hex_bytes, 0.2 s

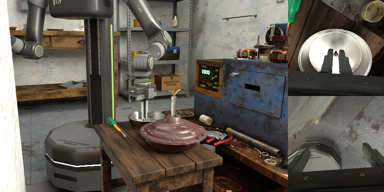R -678 154 1128, 0 100 0, -93 0 37, 110. L -4 289 989, 0 100 0, 68 0 74, 11. Camera 778, 0 21 98, 100 0 0

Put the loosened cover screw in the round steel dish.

800800800800800800000800800800800800800C2A
